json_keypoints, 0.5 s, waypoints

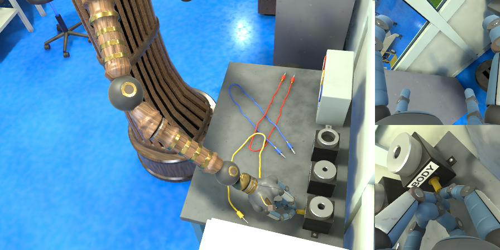R 852 -549 67, 80 10 -60, -59 -7 -80, 0, tips 0 18 151, 9 11 173, 0 -24 111, -8 9 172. L 574 481 400, 83 5 -56, 5 -100 -1, 195, tips 0 110 179, 110 0 179, 0 -110 179, -110 0 179. Camera 888 -1080 1282, -36 49 -80, 90 41 -15
{"right": {"points": [756.2, -561.4, 138.3, 857.6, -548.4, 74.7, 845.8, -549.8, 58.6], "thumb": [0.0, 18.2, 151.3], "index": [8.5, 11.1, 173.1], "middle": [0.0, -24.0, 110.8], "ring": [-7.8, 8.9, 171.9]}, "left": {"points": [475.2, 474.9, 467.3, 579.8, 373.1, 398.9, 569.1, 588.2, 401.3], "thumb": [0.0, 109.8, 178.8], "index": [109.8, 0.0, 178.8], "middle": [0.0, -109.8, 178.8], "ring": [-109.9, -0.1, 178.8]}}

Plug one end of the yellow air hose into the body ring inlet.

{"right": {"points": [761.0, -560.0, 135.8, 862.9, -547.5, 72.9, 851.1, -548.9, 56.7], "thumb": [0.0, 23.6, 146.2], "index": [-7.2, 2.8, 162.9], "middle": [0.0, -25.9, 113.2], "ring": [7.0, -0.7, 163.9]}, "left": {"points": [476.3, 474.9, 466.2, 580.9, 373.0, 397.7, 570.1, 588.2, 400.2]}}
